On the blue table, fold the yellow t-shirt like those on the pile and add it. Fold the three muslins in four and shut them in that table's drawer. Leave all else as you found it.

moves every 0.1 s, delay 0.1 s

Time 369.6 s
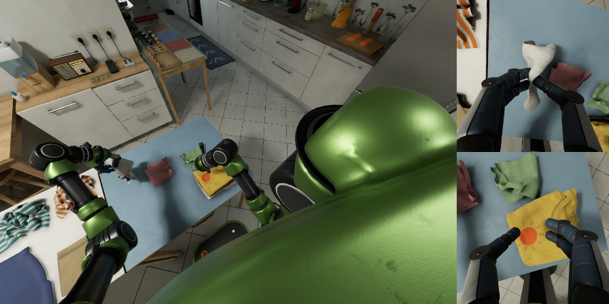C557 R478662331487593535593499537040t500471646i512528647m488528647e552655263 L371659328493599513574497567000t500508642i512491645m488490645e416637250

B431500500
B432500500
B434500500
B439500500
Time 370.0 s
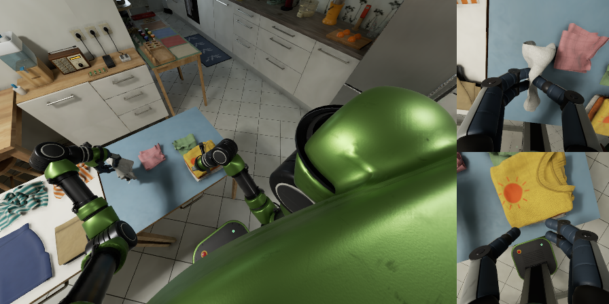C558 R475663330486593535592499538040t500471646i512528647m488528647e550656263 L369660326492599513573497568000t500508642i512491645m488490645e414639249

B445500500
B452500500
B461500500
B470500500
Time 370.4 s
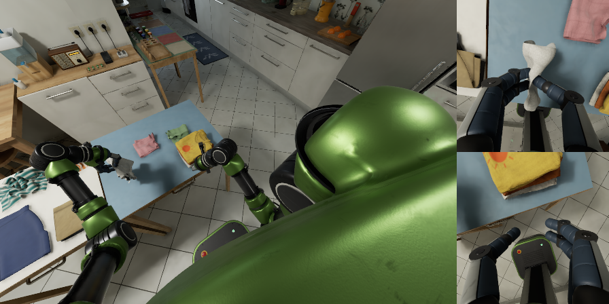C558 R475665328486593535593499538040t500471646i512528647m488528647e548658261 L368662325492599513574497567000t500508642i512491645m488490645e413640247

B480500500
B490500500
hold
hold
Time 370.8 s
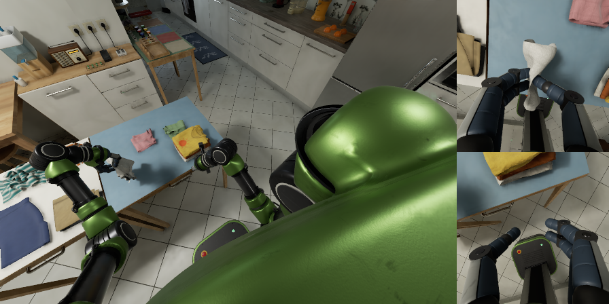C558 R476661335487593535593499537040t500471646i512528647m488528647e549654267 L370658332492599513574497567000t500508642i512491645m488490645e413637255

hold
hold
hold
hold
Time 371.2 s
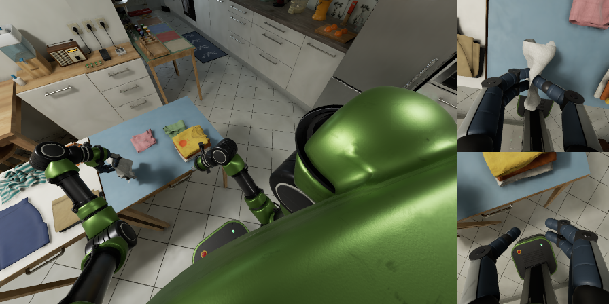C558 R477662334487593535593499537040t500471646i512528647m488528647e551654265 L370658332493599512574497567000t500508642i512491645m488490645e415636253

hold
hold
hold
hold
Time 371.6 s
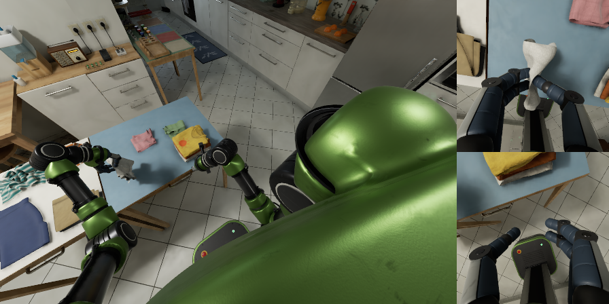C558 R476662334487593535593499537040t500471646i512528647m488528647e550654266 L370658332493599513574497567000t500508642i512491645m488490645e414637254

hold
hold
hold
hold
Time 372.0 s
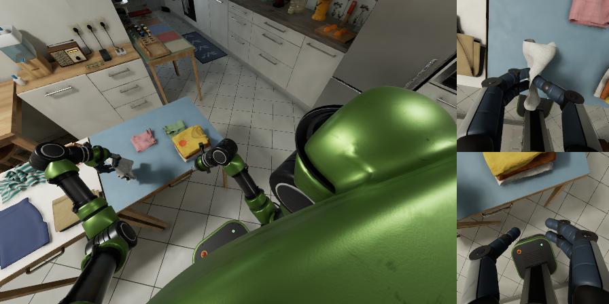C558 R476662334487593535593499537040t500471646i512528647m488528647e550654266 L370658332493599513574497567000t500508642i512491645m488490645e414637253

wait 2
R500500499501499500500
R499502498503495499500
R498506496506491497500
R497509494509487496500
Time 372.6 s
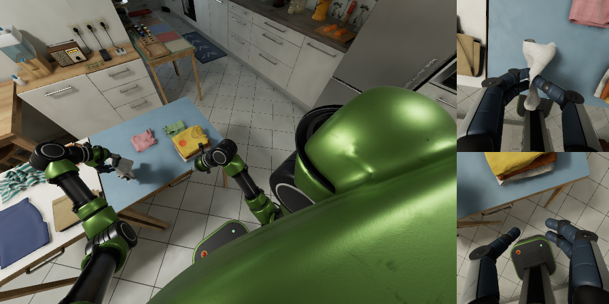C558 R476662334486592536592498540040t500471646i512528647m488528647e551654266 L370658332493599513574497567000t500508642i512491645m488490645e414637253

R496511492510485495500
R495513491511484495500
R494514491511485495500
R493516490510485495500
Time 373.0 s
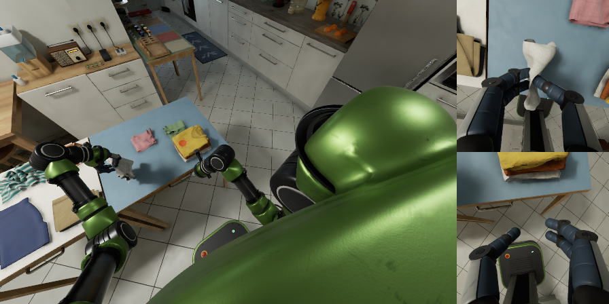C558 R474666332485588544584488553040t500471646i512528647m488528647e554653264 L370658332493599513574497567000t500508642i512491645m488490645e414637253

R493517489510485495500
R492518489510485496500
R492519489510485496500i500501500m500501500
R492519489510484496500
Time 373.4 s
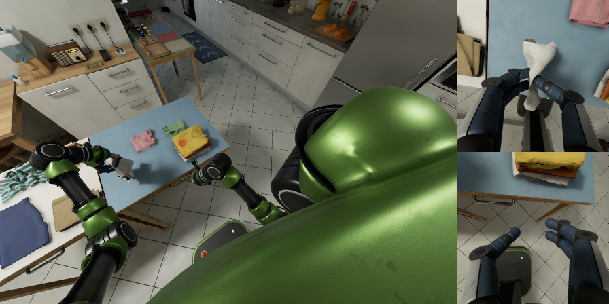C558 R472671329482584551573476565040t500471646i512528647m488528647e558652263 L370658332493599513574497567000t500508642i512491645m488490645e414637253

R492519489510484495500
R492520488510484495500
R491520489511485495500
R491520489511485496500
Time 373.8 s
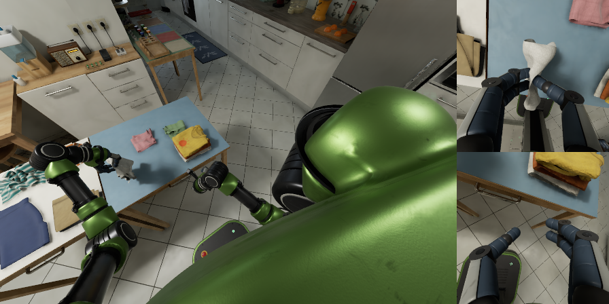C558 R469678326476579557558465573041t500471646i512529647m488529647e562651262 L370658332493599513574497567000t500508642i512491645m488490645e414637253

R491519490510485496500t500499500
R492518491510485495500
R492517492510485495500
R491517493511487495500
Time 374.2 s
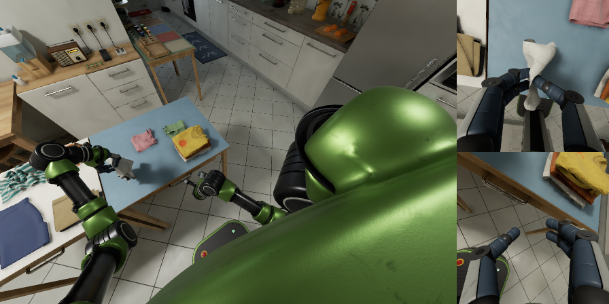C558 R465684323470573562543453577042t500470646i512529647m488529647e565651263 L370658332493599513574497567000t500508642i512491645m488490645e414637254

R491517493512489496500
R490517493513491496500
R489517494513492496500
R488517495513492495500
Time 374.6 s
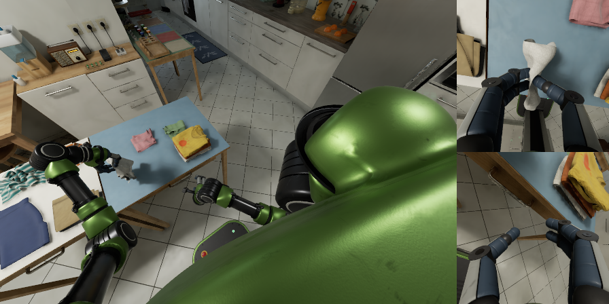C558 R462690321466566567531440574042t500470646i512529647m488529647e567651266 L370658332493599513574497567000t500508642i512491645m488490645e414637253

R488518497513492495500m500501500
R488518497513492496500
R487518498512492496500
R487518498512492496500
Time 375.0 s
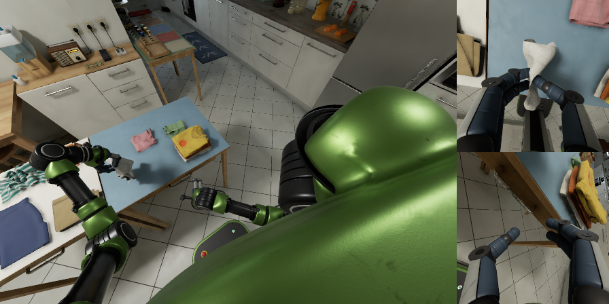C558 R458696320463557573521428566042t500470646i512529647m488529647e566651269 L370658332493599513574497567000t500508642i512491645m488490645e414637253

R486518498513492496500
R487518499513492496500
R487518499513492495500
R487517500513492495500
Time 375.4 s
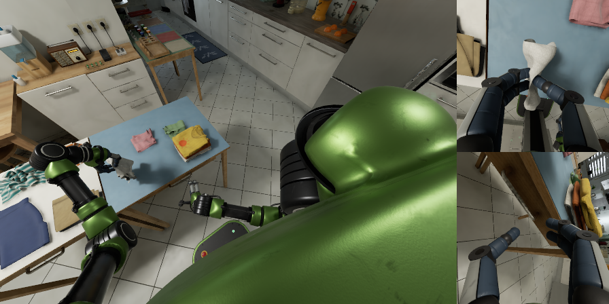C558 R453702320459548578512418557042t500470646i512529647m488529647e563652272 L370658332493599513574497567000t500508642i512491645m488490645e414637253

R487516500513493495500i500501500
R488516500513493496500
R488514500513492496500
R489514500513492496500
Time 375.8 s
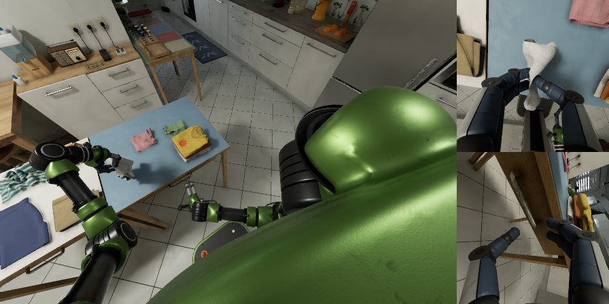C558 R448707320455538581503410544043t500470646i512529647m488529647e559653273 L370658332493599513574497567000t500508642i512491645m488490645e414637253

R490513500513492495500
R491512500512492495500
R493510500512492495500
R494509500513492496500
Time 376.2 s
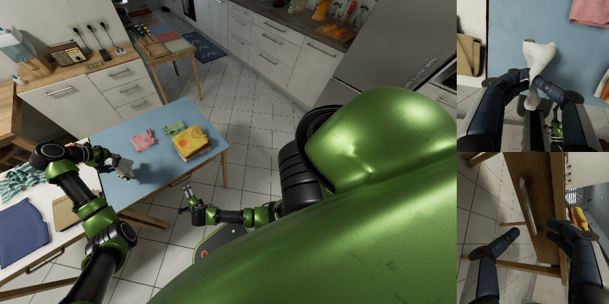C558 R445711321449529581494405531043t500470646i512530647m488529647e555654274 L370658332493599513574497567000t500508642i512491645m488490645e414637253

R495507500512493496500
R497505499509495497500
R499502499
hold
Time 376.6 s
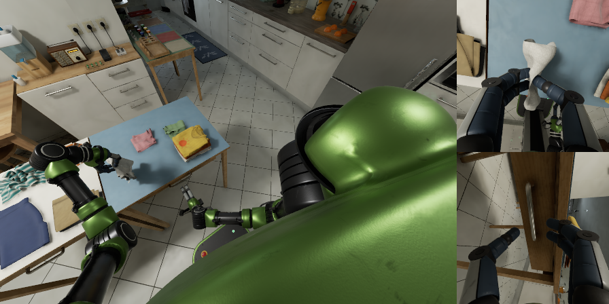C558 R443714321444521580488402518043t500470646i512530647m488529647e553654275 L370658332493599513574497567000t500508642i512491645m488490645e414637253

hold
hold
hold
R501499500
R502499500
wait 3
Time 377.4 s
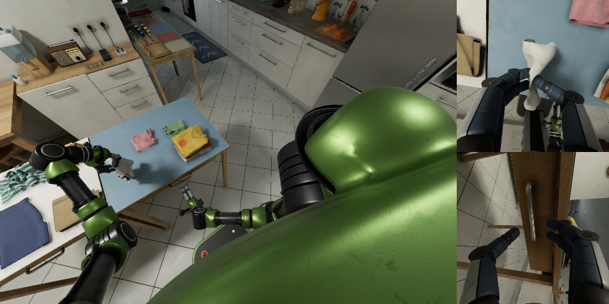C558 R443714321444521580488402517043t500470646i512530647m488529647e553654275 L370658332493599513574497567000t500508642i512491645m488490645e414637253

R498502504501500501500i500499500m500499500
R495504508502500502500t500501500
R491506513503500502500t500505499i500496499m500497499
R489506516503500502500t500503500i500497500m500497500
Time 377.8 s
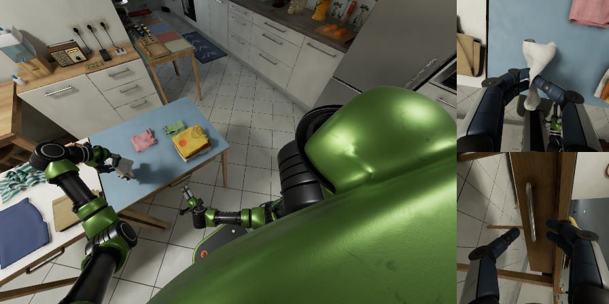C558 R442714322444519580489402516042t500470646i512529647m488529647e552654275 L370658332493599513574497567000t500508642i512491645m488490645e414637254

R488506517503500502500t500505499i500496499m500496499
R488506517503500502500t500501500i500498500m500498500
R488505516503500502500t500504499i500497499m500498499
R489505516t500501500i500499500m500498500
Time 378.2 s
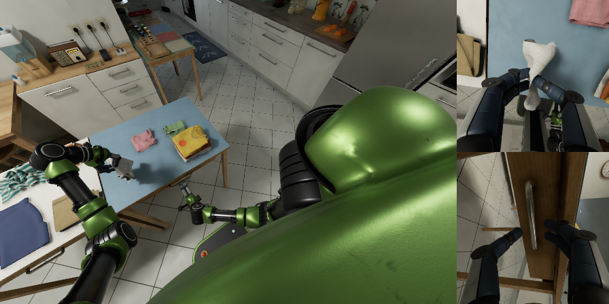C558 R438716328444515581491401512034t500474645i512525646m488525646e547655275 L370658332493599513574497567000t500508642i512491645m488490645e414637253

R489504516t500503500i500498500
R490503515t500500501
R490502514t500502500m500499500
R491502512t500507498i500495499m500495499
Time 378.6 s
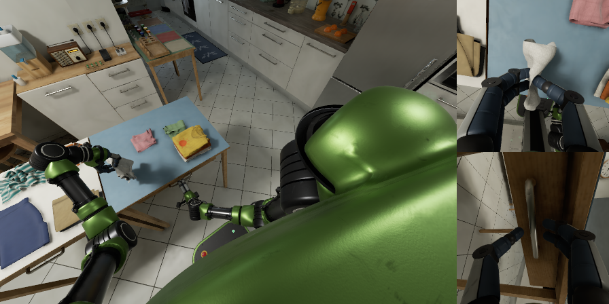C558 R434718334443514581492401511030t500476645i512523646m488524646e541655276 L370658332493599513574497567000t500508642i512491645m488490645e414637253

R493502510t500502499i500499500m500500501
R495501507t500505499i500497500m500497500
Rt500496501i500501501m500501501
hold
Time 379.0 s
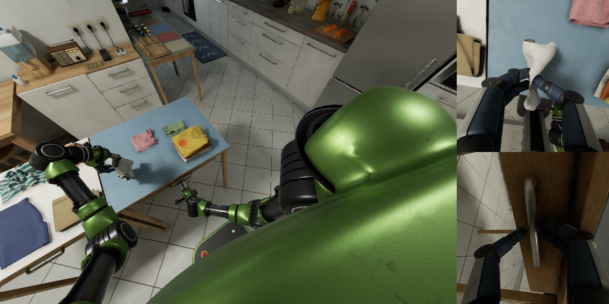C558 R432719337443514581492401511023t500481644i512521646m488522646e538655276 L370658332493599513574497567000t500508642i512491645m488490645e414637253

hold
R501499500t500503501i500496500m500496500
Ri500495500m500495500
Rt500504500i500495500m500495500
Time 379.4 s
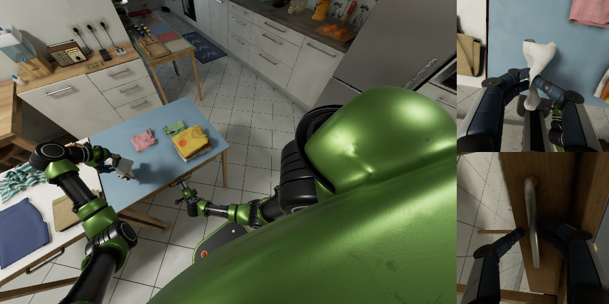C558 R431719337443514581492401511024t500479645i512520647m488520647e537655276 L370658332493599513574497567000t500508642i512491645m488490645e414637253

Rt500501500i500499500m500499500
Rt500507497i500495498m500495498
Rt500503500i500498500m500498500
Rt500506498i500496499m500495499
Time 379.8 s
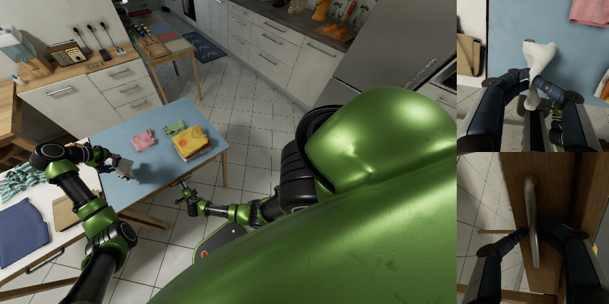C558 R432719337443514581492401511014t500484644i512515646m488516646e537655276 L370658332493599513574497567000t500508642i512491645m488490645e414637253

Rt500510496i500492497m500492497
Rt500501500i500499500m500499500
Rt500505499i500495499m500496499
Rt500498503i500500502m500500502
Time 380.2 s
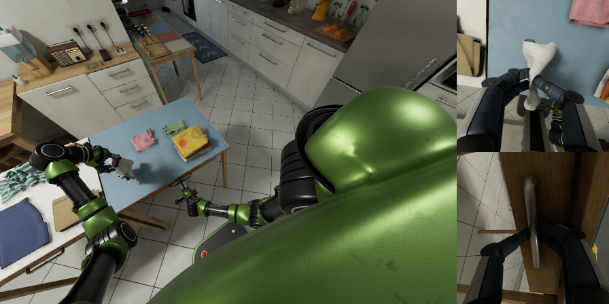C558 R432719337443514581492401511004t500490643i512511645m488511645e537655276 L370658332493599513574497567000t500508642i512491645m488490645e414637253

Ri500499502m500499502
Rt500500502i500499501m500498501
Rt500503501i500496501m500496501
Rt500504500i500495500m500495500
Rt500504500i500495500m500495500
